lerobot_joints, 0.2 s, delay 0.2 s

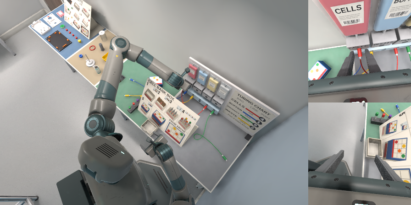R joints 21 3 -65 133 -142 97 -15, 250 183 963, -10 62 -77, 97 23 5, 104. L joints 104 53 -124 115 -125 62 90, 655 351 1025, 48 13 -87, 26 -96 0, 36. Torso joints 824. Camera 190 -171 2148, 17 42 -89, 85 -52 -8
{"right_j1.pos": 20.7, "right_j2.pos": 3.0, "right_j3.pos": -64.7, "right_j4.pos": 133.1, "right_j5.pos": -141.6, "right_j6.pos": 97.3, "right_j7.pos": -15.0, "right_grip.pos": 82, "left_j1.pos": 103.7, "left_j2.pos": 53.1, "left_j3.pos": -123.6, "left_j4.pos": 115.1, "left_j5.pos": -125.3, "left_j6.pos": 62.3, "left_j7.pos": 90.2, "left_grip.pos": 28, "t1.pos": 824.3}

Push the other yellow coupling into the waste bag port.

{"right_j1.pos": 20.8, "right_j2.pos": 2.9, "right_j3.pos": -64.7, "right_j4.pos": 133.2, "right_j5.pos": -141.6, "right_j6.pos": 97.4, "right_j7.pos": -14.9, "right_grip.pos": 82, "left_j1.pos": 108.7, "left_j2.pos": 57.4, "left_j3.pos": -124.3, "left_j4.pos": 119.5, "left_j5.pos": -122.1, "left_j6.pos": 68.0, "left_j7.pos": 93.2, "left_grip.pos": 28, "t1.pos": 823.5}
